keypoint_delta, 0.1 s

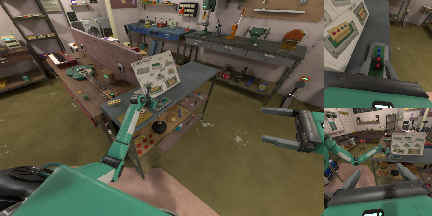R 329 290 243, -83 26 49, 48 -10 87, 110. L -23 559 675, 58 55 60, 72 0 -70, 42. Base. Camera 1446, 0 67 74, 100 0 0

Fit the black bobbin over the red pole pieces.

R500500500500500500500499500 L500500500504499497497499504
